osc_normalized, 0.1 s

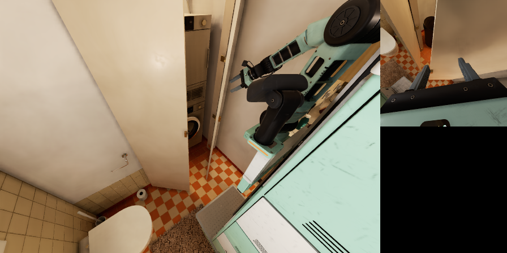R 560 -155 1378, 64 35 -68, 72 -58 38, 70. Camera 60 494 1756, 61 -39 -69, -55 -83 -1

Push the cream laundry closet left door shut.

[-0.080, 0.000, -0.024, 0.012, 0.057, 0.091, 0.46]
